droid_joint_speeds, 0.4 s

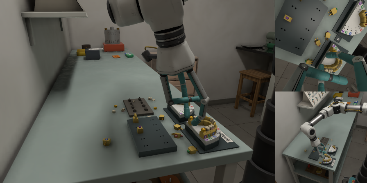R joints 85 6 -98 76 -80 91 65, 416 107 68, -28 -9 -96, -96 -8 29, 49, tips 0 53 154, 17 10 200, -17 10 200. Torso joints 401. Base. Camera 606 518 311, -15 -92 -36, -99 16 -1

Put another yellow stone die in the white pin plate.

[-0.25, -0.60, -0.19, -1.42, 0.39, 0.48, -0.90, 0.72, 0.000, 0.000, 0.000, 0.000, 0.000, 0.000, 0.000, 0.000, 0.000, 0.003, 0.000, 0.000, 0.000]
